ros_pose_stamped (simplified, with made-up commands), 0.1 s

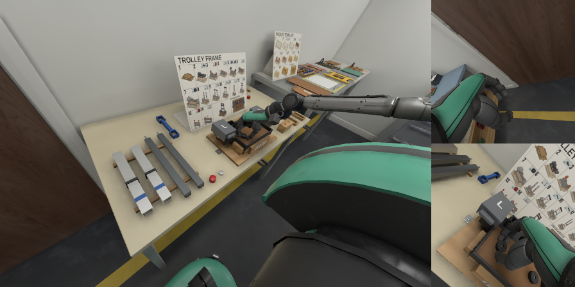R 389 -494 825, 0 1 -100, 98 20 0, 23, tips 15 30 124, 24 66 125, 6 69 125, -10 40 65, -22 39 59. L 391 497 929, 0 0 -100, -90 -44 0, 31, tips 15 -24 125, 24 -70 125, 6 -70 125, -10 -40 66, -21 -39 60. Base. Head -42 34. Camera 169 -60 1199, 46 -55 -69, -65 -74 16
right_pose: {position: {x: 0.3894, y: -0.4942, z: 0.8254}, orientation: {x: -0.632, y: -0.775, z: -0.001, w: 0.003}}
right_gripper: {position: 0.0225}
right_thumb: {thumb_x: 0.0150, thumb_y: 0.0300, thumb_z: 0.1239}
right_index: {index_x: 0.0236, index_y: 0.0662, index_z: 0.1252}
right_middle: {middle_x: 0.0063, middle_y: 0.0688, middle_z: 0.1246}
right_ring: {ring_x: -0.0101, ring_y: 0.0399, ring_z: 0.0651}
right_little: {little_x: -0.0218, little_y: 0.0393, little_z: 0.0588}
left_pose: {position: {x: 0.3910, y: 0.4969, z: 0.9291}, orientation: {x: 0.850, y: -0.527, z: 0.000, w: 0.003}}
left_gripper: {position: 0.0310}
left_thumb: {thumb_x: 0.0153, thumb_y: -0.0238, thumb_z: 0.1245}
left_index: {index_x: 0.0237, index_y: -0.0698, index_z: 0.1251}
left_middle: {middle_x: 0.0060, middle_y: -0.0698, middle_z: 0.1249}
left_ring: {ring_x: -0.0095, ring_y: -0.0403, ring_z: 0.0663}
left_little: {little_x: -0.0214, little_y: -0.0386, little_z: 0.0601}
base: {forward: 0.0000, left: 0.0000, turn_left: 0.000}
head: {pan: -0.732, tilt: 0.596}

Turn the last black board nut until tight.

right_pose: {position: {x: 0.3896, y: -0.4943, z: 0.8251}, orientation: {x: -0.604, y: -0.797, z: -0.001, w: 0.003}}
right_gripper: {position: 0.0021}
right_thumb: {thumb_x: 0.0181, thumb_y: 0.0560, thumb_z: 0.1139}
right_index: {index_x: 0.0216, index_y: 0.0542, index_z: 0.1212}
right_middle: {middle_x: 0.0053, middle_y: 0.0558, middle_z: 0.1196}
right_ring: {ring_x: -0.0101, ring_y: 0.0399, ring_z: 0.0621}
right_little: {little_x: -0.0208, little_y: 0.0403, little_z: 0.0558}
left_pose: {position: {x: 0.3913, y: 0.4972, z: 0.9289}, orientation: {x: 0.850, y: -0.527, z: 0.000, w: 0.003}}
left_gripper: {position: 0.0308}
left_thumb: {thumb_x: 0.0154, thumb_y: -0.0235, thumb_z: 0.1246}
left_index: {index_x: 0.0237, index_y: -0.0705, index_z: 0.1248}
left_middle: {middle_x: 0.0064, middle_y: -0.0699, middle_z: 0.1249}
left_ring: {ring_x: -0.0095, ring_y: -0.0403, ring_z: 0.0665}
left_little: {little_x: -0.0211, little_y: -0.0386, little_z: 0.0598}
base: {forward: 0.0001, left: 0.0001, turn_left: 0.000}
